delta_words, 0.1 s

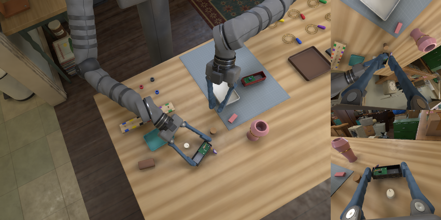R 52 818 188, 74 42 -52, -57 0 -82, 93. L 117 722 324, -6 88 -46, 80 -23 -55, 15. Camera 858, -8 91 40, 100 9 0

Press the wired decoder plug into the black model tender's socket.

R left 9 up 2 near 27 ccw 1 close 9 L right 7 up 8 away 19 tipnear 2
